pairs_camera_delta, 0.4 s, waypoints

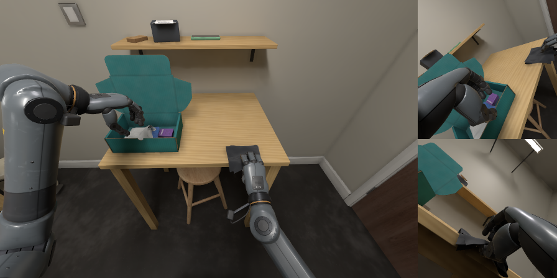R 132 85 579, 0 -27 96, -1 -96 -27, 19, tips 17 28 123, 25 65 124, 6 62 125, -14 62 121. L -230 -38 471, 12 61 79, -55 70 -46, 31, tips 17 -23 123, 26 -71 125, 6 -71 125, -15 -71 121. Base. Head 0 42. Camera 1254, 0 -74 -67

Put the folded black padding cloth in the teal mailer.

R: position x=+0 y=+4 z=+2 rotation rx=-0.5 ry=+0.0 rz=+0.0 grip=-12 thumb thumb_x=+0 thumb_y=+6 thumb_z=+0 index index_x=+0 index_y=-6 index_z=+0 middle middle_x=+0 middle_y=-8 middle_z=+0 ring ring_x=+1 ring_y=-10 ring_z=+0 | L: position x=+0 y=+0 z=+0 grip=-1 thumb thumb_x=+0 thumb_y=+0 thumb_z=+0 index index_x=+0 index_y=+0 index_z=+0 ring ring_x=+0 ring_y=+0 ring_z=+0 | base forward=+0 left=+0 turn_left=+0.0 | head pan=-0.1 tilt=+0.0
